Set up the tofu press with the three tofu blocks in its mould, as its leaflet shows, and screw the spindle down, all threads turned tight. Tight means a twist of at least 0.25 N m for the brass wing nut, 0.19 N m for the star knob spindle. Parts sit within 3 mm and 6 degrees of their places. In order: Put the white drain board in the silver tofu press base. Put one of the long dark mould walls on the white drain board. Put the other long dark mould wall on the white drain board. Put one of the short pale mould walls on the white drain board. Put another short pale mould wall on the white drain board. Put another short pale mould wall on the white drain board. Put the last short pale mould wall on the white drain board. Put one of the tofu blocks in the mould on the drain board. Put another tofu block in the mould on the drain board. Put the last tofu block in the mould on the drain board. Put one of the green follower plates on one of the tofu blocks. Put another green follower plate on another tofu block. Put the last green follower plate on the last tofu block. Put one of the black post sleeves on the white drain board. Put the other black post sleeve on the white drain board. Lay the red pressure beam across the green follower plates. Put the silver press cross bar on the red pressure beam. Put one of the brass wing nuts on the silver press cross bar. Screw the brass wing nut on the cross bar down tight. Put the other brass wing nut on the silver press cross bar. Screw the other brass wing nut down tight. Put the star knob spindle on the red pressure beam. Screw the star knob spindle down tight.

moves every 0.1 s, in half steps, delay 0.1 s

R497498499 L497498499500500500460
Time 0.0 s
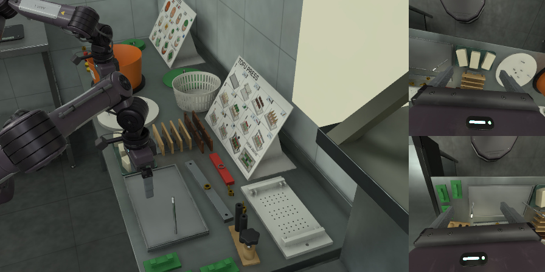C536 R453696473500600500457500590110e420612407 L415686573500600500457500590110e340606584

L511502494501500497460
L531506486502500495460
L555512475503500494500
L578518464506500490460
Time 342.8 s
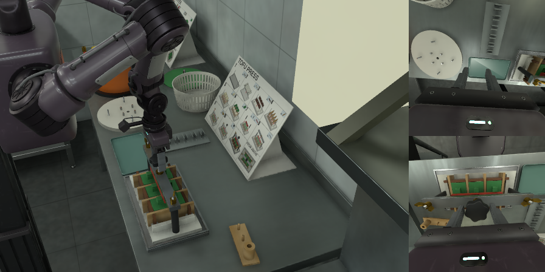C536 R461707508500600500461500592059e475581460 L442697602500600500535500406040e376603623

R498500496500502500500
hold
hold
hold
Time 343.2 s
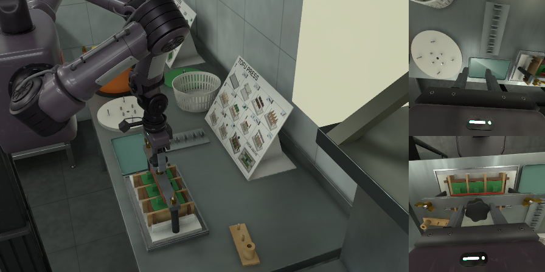C536 R461708508500600500462500592049e475581460 L442697602500600500535500406040e376603623

hold
hold
hold
R498498496500546500500
R498498496500592500500
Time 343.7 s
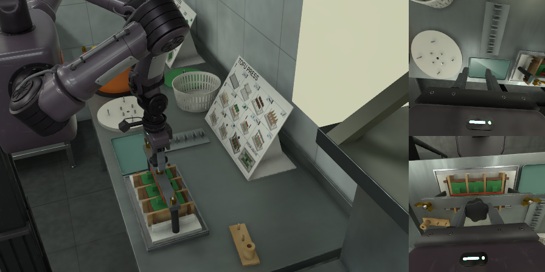C536 R461708508500600500475500597048e476582459 L442697602500600500535500406040e376603623

R498498496500608500500
R498498496500608500500
R498498496500608500500
R498498496500608500500
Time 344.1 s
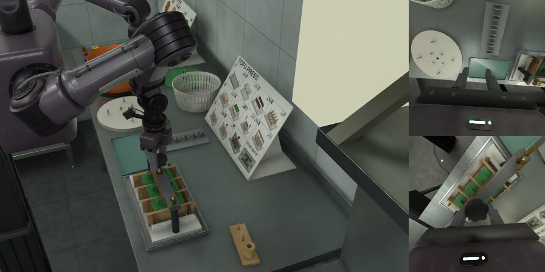C536 R461708508500600500554500584048e480588455 L442697602500600500535500406040e376603623

R498498496500608500500e511524487
R500498496500608500500
R498498496500608500500
R498498496500608500500
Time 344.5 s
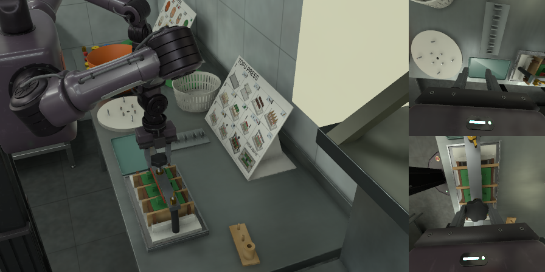C536 R461708508500600500599500516048e482594451 L442697602500600500535500406040e376603623

R500498496500608500500e509522491
R500498496500608500500
R498498496500608500500
R498498496500610500500e506524490
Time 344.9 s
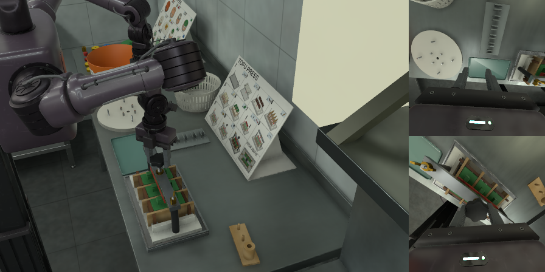C536 R461708508500600500579500438048e484600449 L442697602500600500535500406040e376603623

R500498496500610500500
R500498496500608500500
R500498496500608500500e505522493
R500498496500608500500
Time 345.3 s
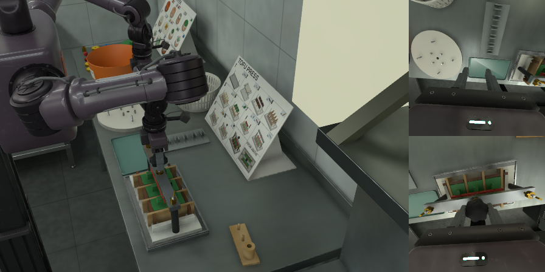C536 R461708508500600500507500400048e485605446 L442697602500600500535500406040e376603623

R500498496500608500500
R500498496500608500500e502520495
R500498496500610500500
R500498496500608500500
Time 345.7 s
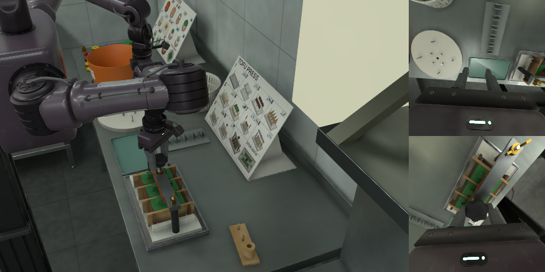C536 R461708508500600500431500428048e486610445 L442697602500600500535500406040e376603623

R500498496500608500500e500502500
R500498496500608500500e498490508
R500498496500608500500
R500498496500608500500e499500503
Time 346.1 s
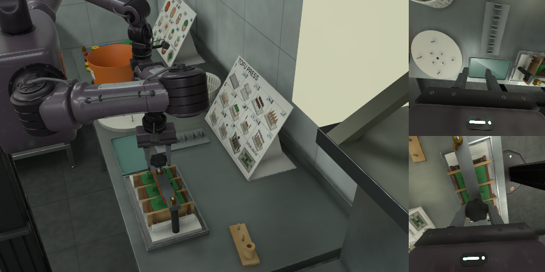C536 R461708508500600500400500503048e486611444 L442697602500600500535500406040e376603623

R500498496500608500500e498488505
R500498496500602500511
R500498496500562500500
R500498496500522500500
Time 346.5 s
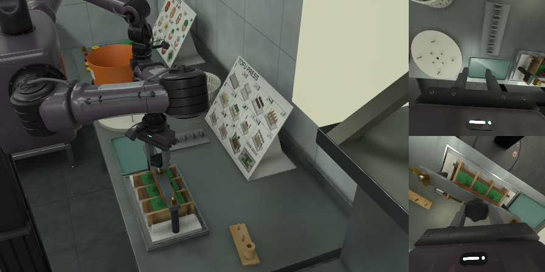C536 R461708508500600500424500565048e486611444 L442697602500600500535500406040e376603623

hold
R496498497500492500500
R497498499500456500500
R497500499500418500500e499482507
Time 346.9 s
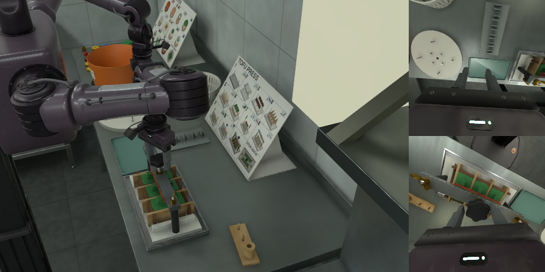C536 R461708507500600500416500555059e486611444 L442697602500600500535500406040e376603623

R497500499500400500500
R499498498500398500500
R498500496500400500500e497476506
R498500496500398500500
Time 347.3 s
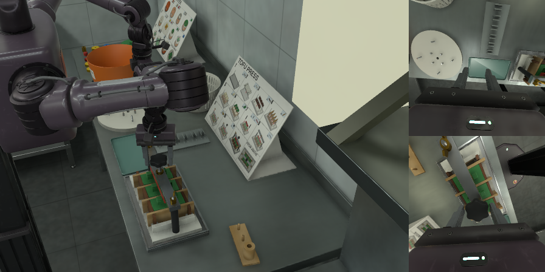C536 R461708508500600500402500481059e485606446 L442697602500600500535500406040e376603623

R498498496500398500500
R498498496500398500500e496476509
R498498496500398500500
R499498498500400500500
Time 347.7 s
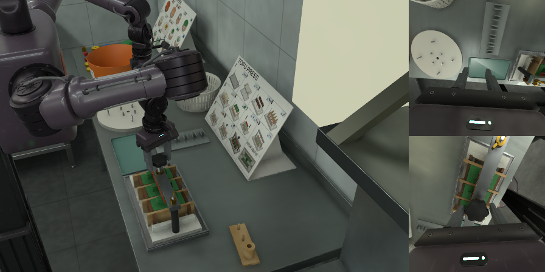C536 R461708507500600499444500417059e484601449 L442697602500600500535500406040e376603623

R499500498501400502500e495478507
R498500496501398502500
R498498496502398499500
R499498498502398499500e492476514
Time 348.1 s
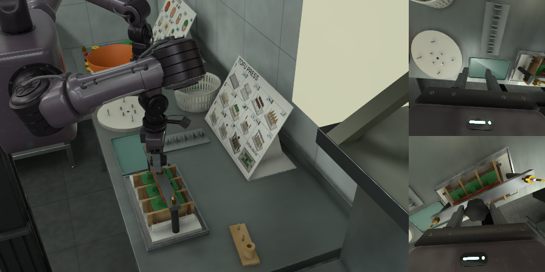C536 R461708508500600500518500402059e483596450 L442697602500600500535500406040e376603623

R501498497500398500500
R498498496500400500500
R498500496500400500500e488476516
R499500498500398500500
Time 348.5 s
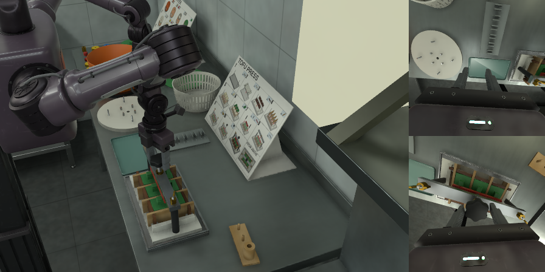C536 R461708507500600499582500443059e481590454 L442697602500600500535500406040e376603623

R499498498500398500500
R498498496500400500500e488476516
R498498496502400499500
R498498496501398502500e496494505
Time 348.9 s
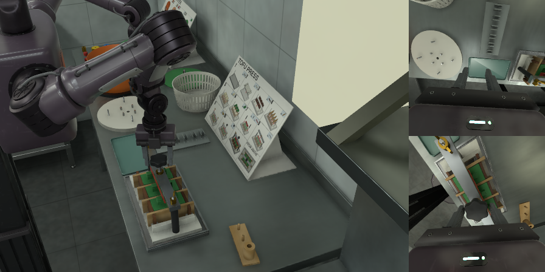C536 R461708508500600500599500517059e478585457 L442697602500600500535500406040e376603623

R498500496500398500500
R499500498500400500500e501502502
R499498498500398500500e502504499
R499498498500406500500
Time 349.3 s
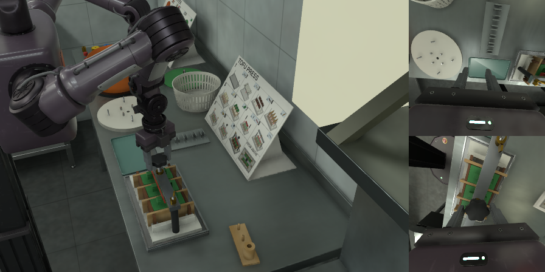C536 R461708508500600500558500582059e477585458 L442697602500600500535500406040e376603623

R498500496500442500500
hold
R498498496500498500500
R501498497500500500480
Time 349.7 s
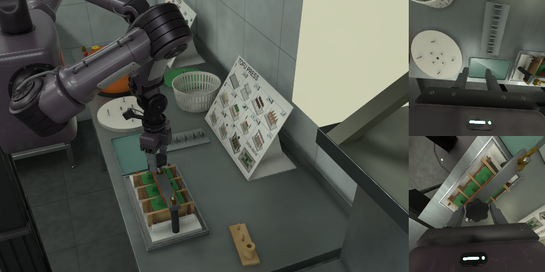C536 R461708508500600500535500594059e477584458 L442697602500600500535500406040e376603623

hold
hold
hold
hold
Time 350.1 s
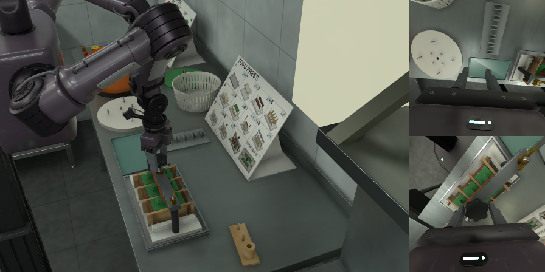C536 R461708508500600500535500594049e477584458 L442697602500600500535500406040e376603623

hold
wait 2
R498500496500542500500
R498500496500586500500
R498500496500600500500
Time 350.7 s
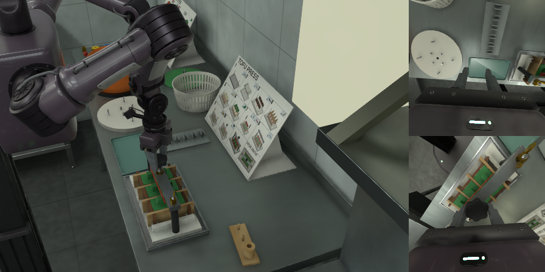C536 R461708508500600500555500584048e478586457 L442697602500600500535500406040e376603623

R498500496500598500500e514524488
R498500496500600500500
R498500496500600500500
R499500498502598499500
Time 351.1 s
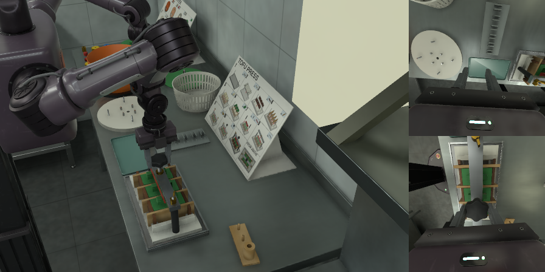C536 R461708507500600499597500522048e481592453 L442697602500600500535500406040e376603623

R499500498502600499500e509522491
R499500498500600500500
R499500498500600500500
R499500498500600500500
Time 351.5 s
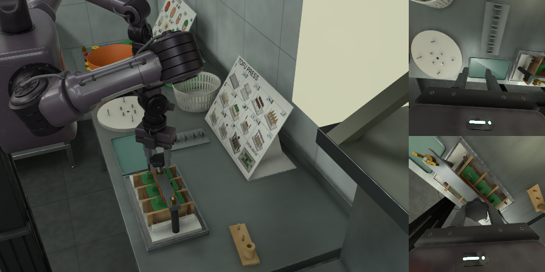C536 R461708507500600500586500449048e483597450 L442697602500600500535500406040e376603623

R501500497500598500500e505520493
R501500497500598500500
R501500497499600498500
R501500497499600498500
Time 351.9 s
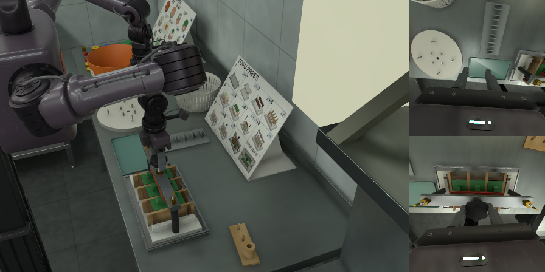C536 R460708508499600500527500404048e485602448 L442697602500600500535500406040e376603623

R500500496500596500500e503518494
R500500496500580500500
R500500496499562498500
R500500496500554500500
